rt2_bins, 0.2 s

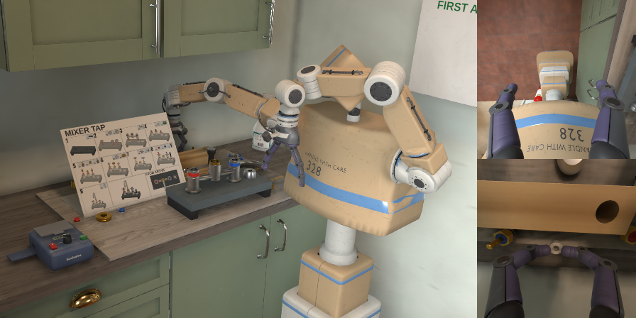R 114 -812 53, -5 -2 -100, 100 0 -5, 14, tips 0 -16 130, 0 14 130. L 282 -31 274, 0 0 -100, 0 -100 0, 126, tips 0 75 146, 0 -74 147. Base. Camera 1365 959 864, -63 -69 -35, -75 66 6

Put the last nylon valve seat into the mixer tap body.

0 130 127 160 122 148 128 255 128 128 128 128 128 128 128 128 128 128 128 128 0 128 128 128 128 128 128 128 128 128
